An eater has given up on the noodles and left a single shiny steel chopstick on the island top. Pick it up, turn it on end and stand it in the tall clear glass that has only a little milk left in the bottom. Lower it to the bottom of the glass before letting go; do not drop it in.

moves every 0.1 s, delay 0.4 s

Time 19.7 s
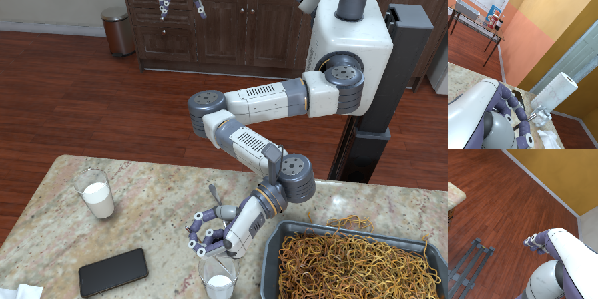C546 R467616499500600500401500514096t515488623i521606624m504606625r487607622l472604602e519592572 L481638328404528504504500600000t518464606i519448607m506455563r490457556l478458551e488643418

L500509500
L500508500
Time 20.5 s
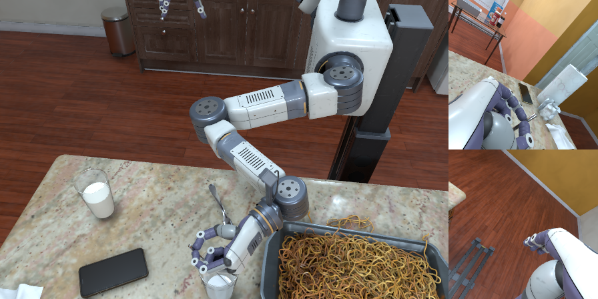C546 R467616499500600500401500514096t515488623i521606624m504606625r487607622l472604602e519592572 L482652328404528504504500600000t518464606i519448607m506455563r490457556l478458551e489651420

Lt501500500i500501500
L499500500t500502500i500498500
Lt500504500i499496500
Lt499510500i498486500m500500502r500501502l500501501
Lt498518502i497477500m500503504r501504504l501503503
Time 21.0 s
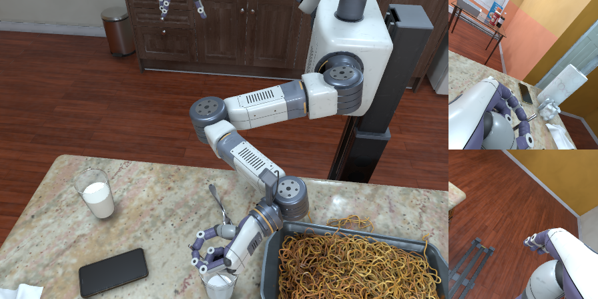C546 R467616500500600500401500514096t515488623i521606624m504606625r487607622l472604602e519592572 L482652328404528504504500600000t518464606i519448607m506455563r490457556l478458551e489651420

Lt498514501m500501509r500501505l500501504
Lt498509501m500500508r500501503l501502504
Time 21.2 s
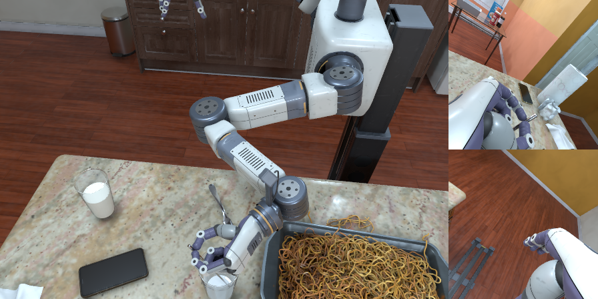C546 R467616499500600500401500514096t515488623i521606624m504606625r487607622l472604602e519592572 L482652328404528504504500600000t518465606i519448607m506455563r490457556l478458551e489651420

Lt499502499m500499506r500500506l501501506
Lm500500503
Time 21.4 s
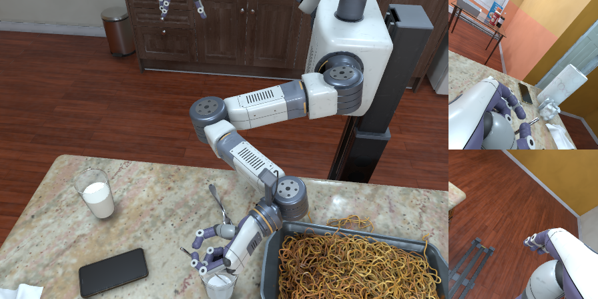C546 R467616500500600500401500514096t515488623i521606624m504606625r487607622l472604602e519592572 L481652328404528504504500600004t518468606i518443607m506455563r490457556l478458551e489651421

Lt500500499m500500502r500501504
Lr500500502
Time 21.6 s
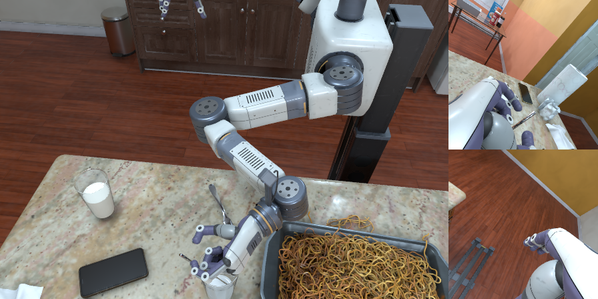C546 R467616500500600500401500514096t515488623i521606624m504606625r487607622l472604602e519592572 L481652328404528504504500600023t517480608i516427607m507458567r490460559l478460553e489651421

L502499500
L505497500
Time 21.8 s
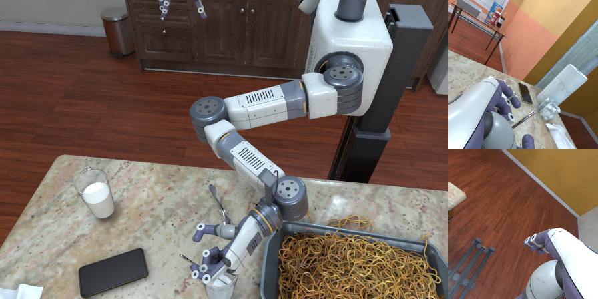C546 R467616500500600500401500514096t515488623i521606624m504606625r487607622l472604602e519592572 L481652328404528504504500600028t516482607i516424607m506456572r490459561l478461556e489651421

L511492500
L519487499
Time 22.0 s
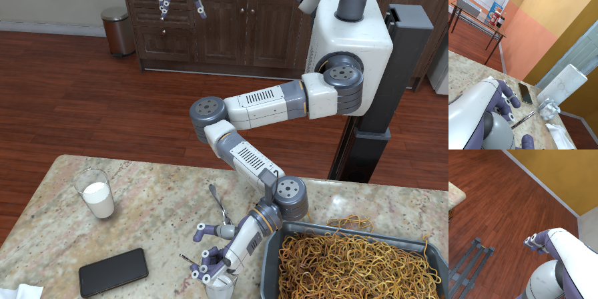C546 R467616500500600500401500514096t515488623i521606624m504606625r487607622l472604602e519592572 L481652328404528504504500600027t516482607i516423607m506457573r490460565l479461559e489651421

L526479499
L531470498
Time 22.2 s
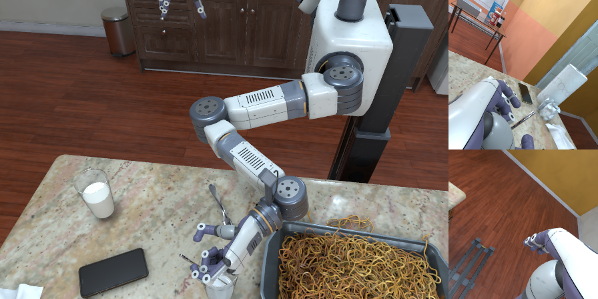C546 R467616500500600500401500514096t515488623i521606624m504606625r487607622l472604602e519592572 L482652328404528504504500600027t516482606i516423607m506457574r490460566l479461559e489651420

L531464499
L529462499
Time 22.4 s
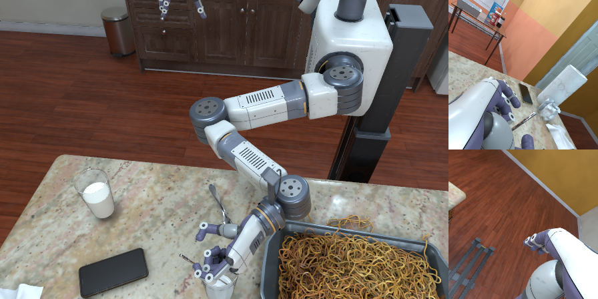C546 R467616500500600500401500514096t515488623i521606624m504606625r487607622l472604602e519592572 L483651328404528504504500600027t516482606i516423607m506457574r490460566l479461559e489650419

L524465499
L517474499e505483480
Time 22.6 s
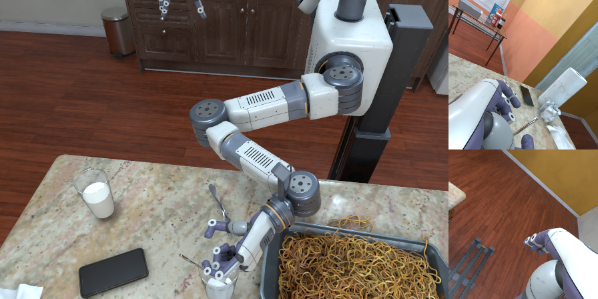C546 R467616500500600500401500514096t515488623i521606624m504606625r487607622l472604602e519592572 L488647328404528504504500600027t516482606i516423607m506457574r490460566l479461559e489649415

L510484500e503488489
hold
